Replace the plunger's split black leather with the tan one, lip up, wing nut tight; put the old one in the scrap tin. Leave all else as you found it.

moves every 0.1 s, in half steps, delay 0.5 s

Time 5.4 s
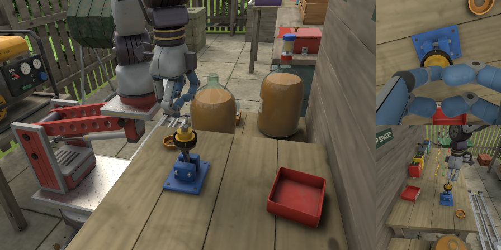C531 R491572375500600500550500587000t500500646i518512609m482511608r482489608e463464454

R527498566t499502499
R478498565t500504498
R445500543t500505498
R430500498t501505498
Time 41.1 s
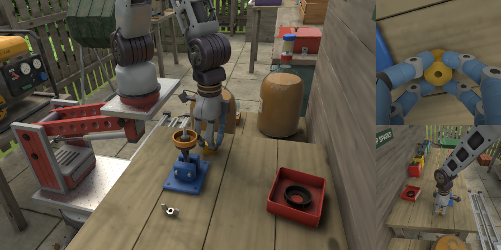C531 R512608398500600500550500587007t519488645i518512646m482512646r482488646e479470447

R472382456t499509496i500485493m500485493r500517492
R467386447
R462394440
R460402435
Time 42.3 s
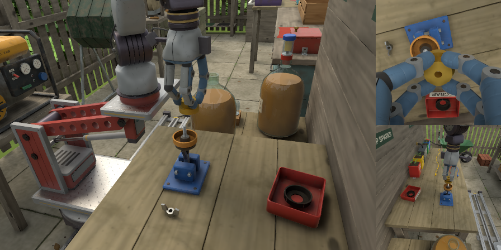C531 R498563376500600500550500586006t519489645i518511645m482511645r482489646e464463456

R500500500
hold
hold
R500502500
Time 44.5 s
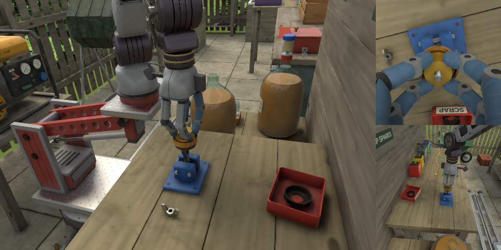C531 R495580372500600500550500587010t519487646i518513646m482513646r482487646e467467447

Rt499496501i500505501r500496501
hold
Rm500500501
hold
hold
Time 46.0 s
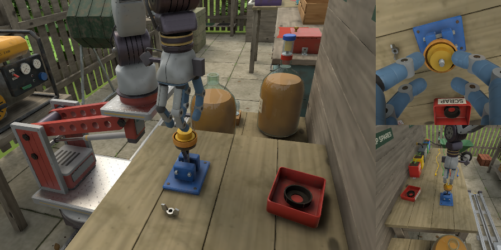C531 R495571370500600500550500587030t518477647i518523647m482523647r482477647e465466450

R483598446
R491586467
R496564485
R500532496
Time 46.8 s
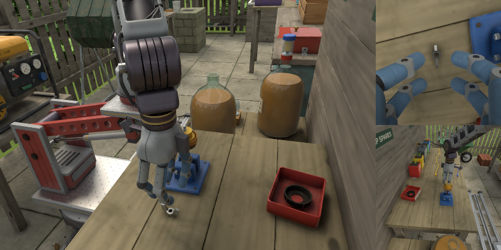C531 R486597343500600500550499587029t518477647i518523647m482523647r482477647e467483422

R499536497500490500500t500505500i500495500m500494500r500506500
R499546497t500505500r500506500
R501540498t500505500i500495500m500495500r500505500
R500524500t500503499i500497499m500496499r500504499
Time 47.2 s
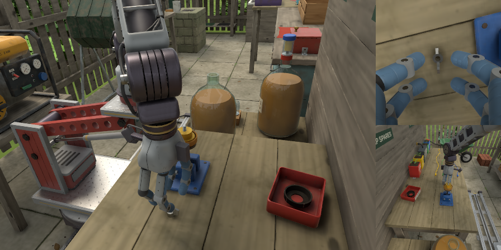C531 R486600343500600500550500587029t518477647i518523647m482523647r482477647e467485420

Rt500507497i500491497m500490496r500511496
Rt500501500i500498500m500499500r500501500
Ri500501501m500500501r500500501
Rt500501502i500500502m500499502r500501502
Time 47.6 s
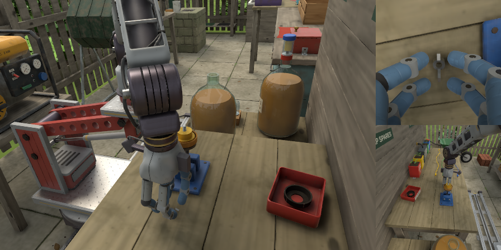C531 R486607343500600500546500589020t518482647i518518647m482518647r482483647e468488418

Rt500504501i500497501m500496501r500504501
Rt500505500i500495500m500495500r500505500
Rt500506500i500494500m500494500r500506500
Rt500506500i500495500m500494500r500505500
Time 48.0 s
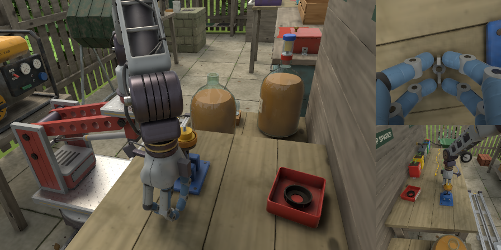C531 R486609343500600500546500589010t518487646i518513645m482512645r482489646e468489416

Ri500495500m500499500r500501500
Rt500503498i500494498m500493497r500507497
Rt500508495i500487493m500486492r500515492
Rt500513492i500480488m500479488r500522488
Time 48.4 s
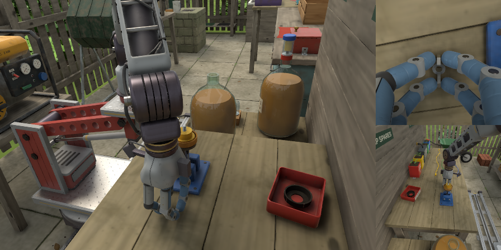C531 R486609343500600500546500589006t518490647i518512647m482510647r482491647e468489416

Ri500481489m500479489
R502496501m500480490
R501472503i500482491
R503440508
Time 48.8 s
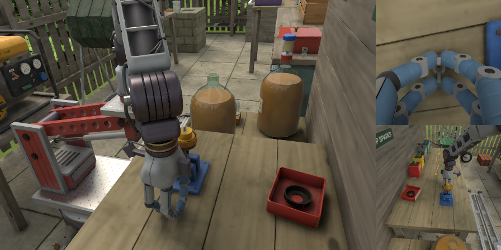C531 R486608343500600500546500589001t518493647i518509647m482508647r482492648e468489416

R507410523
R514396542500502500500
R517392559500504500500
R521398569
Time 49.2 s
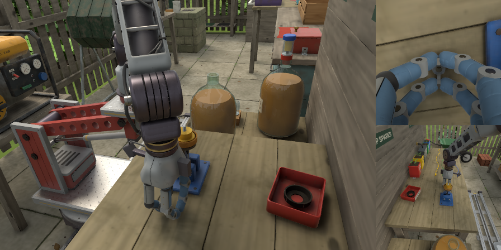C531 R486608343500600500546500589000t518493646i518508646m482507646r482493647e468489416

R524406580502504501500
R525416584502504501500
R523438579
R518464566
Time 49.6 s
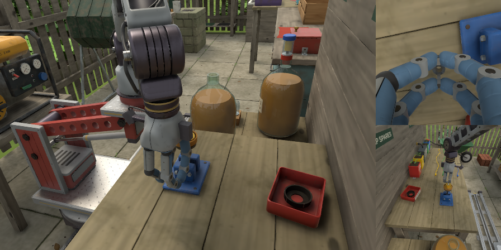C531 R488589349500600500547500588000t518493646i518508646m482507646r482493647e467480426

R513498539
R506516516501502498500
R503518504
hold
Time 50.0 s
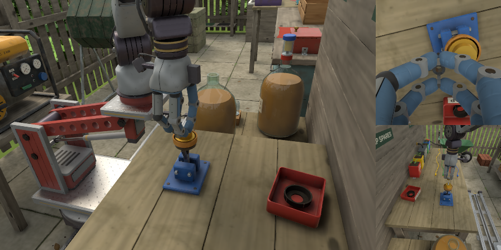C531 R493573363500600499549501587000t518493646i518508646m482507646r482493647e465468444

R500502500
hold
hold
hold
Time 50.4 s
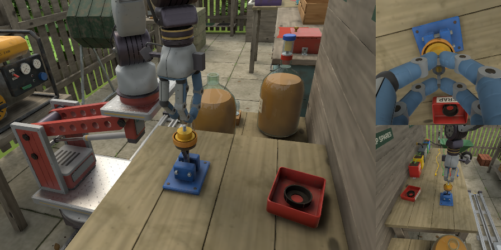C531 R495570372500600500550500587000t518493646i518508646m482507646r482493647e465465451

R499502497
R499506497
R501510498
R500512500
R500512500
R500510500
R500506500
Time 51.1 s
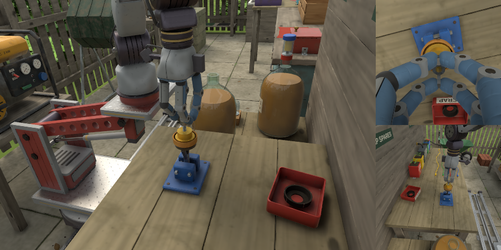C531 R495571372501600500550500586000t518493646i518508646m482507646r482493647e465465451

hold
hold
R500502500500530500500
R500502500502562501500
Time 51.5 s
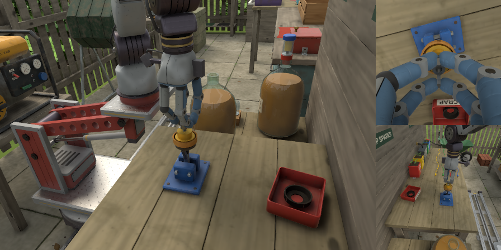C531 R495573372501600500550500586000t518493646i518508646m482507646r482493647e465466450

R500502500502578501500
R500502500500574500500t500509496i500486494m500485493r500516493
R500500500500548500500t500503499i500495498m500495498r500505498
R500498500t500499500i500501500m500501500r500499500
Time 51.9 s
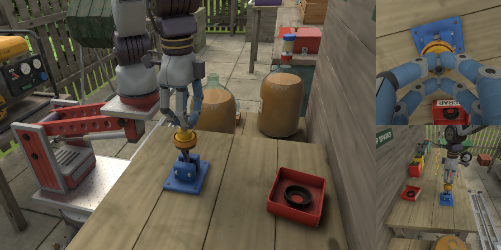C531 R495574372501600500551500586000t518493646i518508646m482508646r482493647e465466450

hold
R500500500500500500500i500501500r500499500
Rt500500499m500500499r500499500
Rt500497500i500503500m500502500r500497500
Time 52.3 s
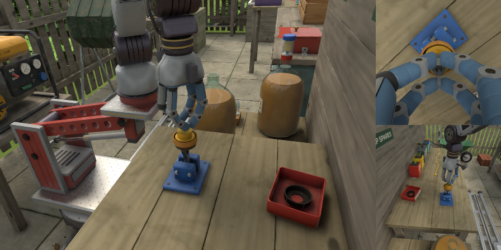C531 R495574372500600500584500554000t518493646i518508646m482508646r482493647e465466450

Rt500493500i500506500m500507500r500492500
Rt500493500i500506500m500507500r500493500
R500490500t500496500i500504500m500504500
R500476500
R503464495
R508460488
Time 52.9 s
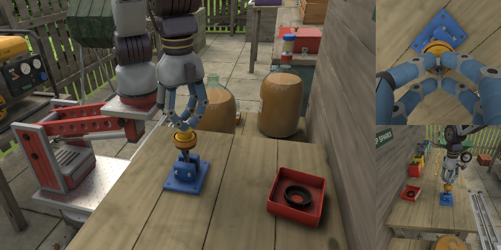C531 R495574372500600500588500547005t518490646i518511646m482511647r482490647e465466450

R508468488
hold
R501498498
hold
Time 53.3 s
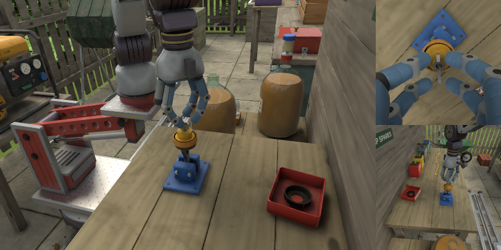C531 R495570372500600500588500547015t518484646i518516646m482516647r482484647e465465451

hold
hold
hold
hold
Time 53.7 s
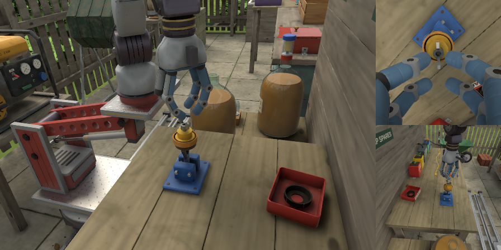C531 R496565370500600500588500547015t518484646i518516646m482516647r482484647e465465451

R500502500
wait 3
Rt500501500
Rt500510501i500499503m500498503r500503502
Rt500530498i500502507m500502507r500503506
Rt500548489i500494508m500494507r500506507
Rt501543486m500493505
Ri500491502m500493502r500506502
Rt500521486i500488499m500495500r500504501
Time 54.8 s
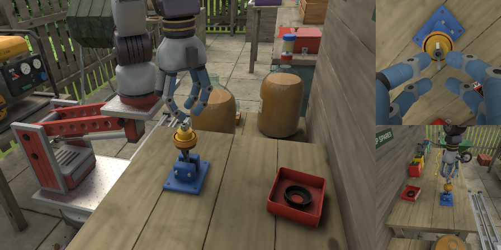C531 R496566370500600500588500547014t518485646i518516647m482516647r482484647e465465451

Rt500513490i500486499m500496500r500504499
Rt498508493i500477494m500495496r500506494
Rt490496498i500475481m500494483r500505481
Rt487484501i500477462m500499463r500501465
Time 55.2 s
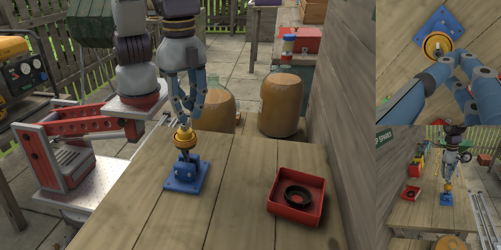C531 R496566370500600500588500547000t518519646i518528657m482513655r482488655e465465451

Rt487482501i500486459m500503458r500497462
Rt493485501i500492464m500505468r500495470
Rt495490500i500503482m500503487
Rt496495500i500503493m500503498
